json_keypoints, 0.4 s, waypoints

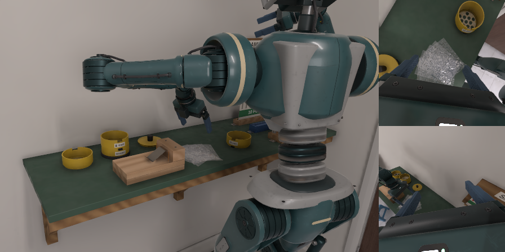R 420 -129 469, 65 64 -40, 76 -54 37, 110. L 370 133 113, 22 -42 -88, -88 -48 1, 110. Base. Camera -652 609 524, 86 -38 -35, -38 -92 5
{"right": {"points": [341.1, -206.4, 516.6, 370.5, -94.1, 444.8, 468.8, -164.7, 492.2]}, "left": {"points": [343.1, 183.8, 218.7, 313.0, 101.9, 113.8, 427.0, 164.4, 112.8]}, "base": [0.0, 0.0, 0.000]}

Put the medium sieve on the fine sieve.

{"right": {"points": [341.2, -206.7, 516.4, 370.5, -94.4, 444.6, 468.8, -164.9, 492.0]}, "left": {"points": [337.3, 9.0, 199.3, 320.9, -75.7, 93.6, 422.3, 5.7, 92.7]}}
